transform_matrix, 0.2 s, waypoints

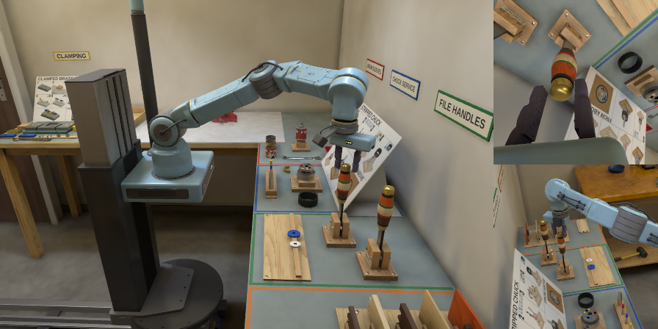R 609 -331 232, -1 -1 -100, -82 58 1, 36. Base. Camera 419 -1148 592, -6 91 -41, 100 6 -2
matrix: -0.575 -0.818 -0.012 0.609 -0.818 0.575 -0.008 -0.331 0.013 0.005 -1.000 0.232; gripper: 0.036
base: 0.000 0.000 0.000

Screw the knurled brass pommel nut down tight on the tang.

matrix: -0.188 -0.982 -0.012 0.606 -0.982 0.188 -0.011 -0.338 0.013 0.009 -1.000 0.231
